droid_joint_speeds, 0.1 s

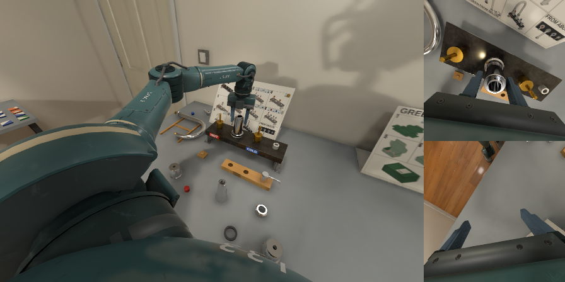R joints 138 55 -112 95 -62 106 -117, 418 -308 394, 0 1 -100, 42 91 1, 110. L joints 97 47 -101 60 -83 87 39, 571 401 172, 0 -1 -100, 46 -89 1, 51. Torso joints 455. Base. Head 47 40. Camera 87 62 532, 52 56 -64, 73 -68 0

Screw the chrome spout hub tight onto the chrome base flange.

[0.00, 0.00, 0.00, 0.00, 0.00, 0.00, 0.00, 0.00, 0.00, 0.00, 0.00, 0.00, 0.00, -0.01, 1.98, 0.54, 0.000, 0.000, 0.000, 0.00, 0.00, 0.00]
